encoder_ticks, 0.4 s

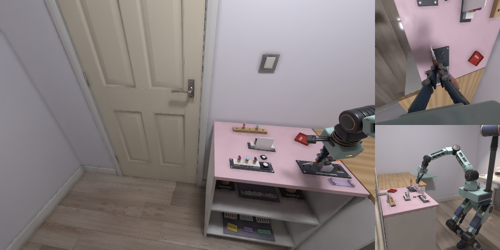R joints -85 -46 -103 103 -66 54 93, 464 -390 106, 30 -28 -91, 95 8 29, 7. Torso joints 230. Base. Camera 8 140 584, 82 5 -57, 6 -100 0
1076,1529,876,3224,1300,2657,3105,7,230,0,0,2048

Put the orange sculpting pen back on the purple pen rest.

1093,1386,869,3009,1416,2763,2907,0,230,0,0,2048
